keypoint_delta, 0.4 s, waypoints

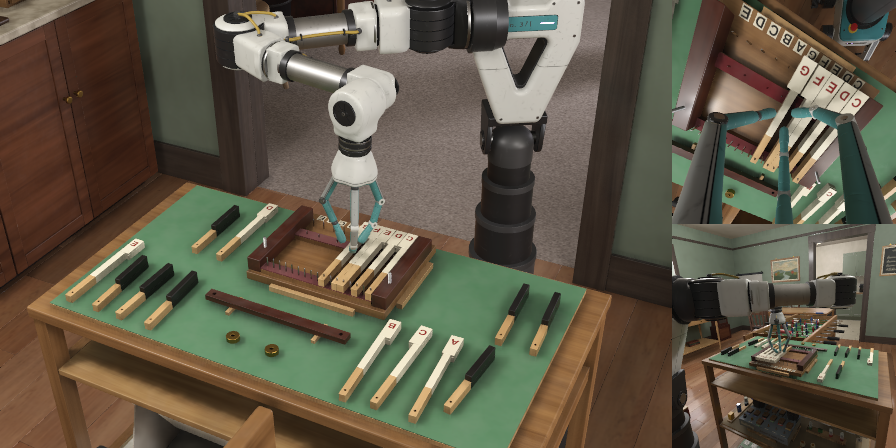R 4 995 1471, -4 100 3, 88 5 -48, 27, tips 0 -21 199, 17 10 199, -17 10 199. Base. Camera 1072, -1 54 84, 100 3 0

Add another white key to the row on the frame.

R501489496496500503506501498t500497500i504502500m496502500 B500500500
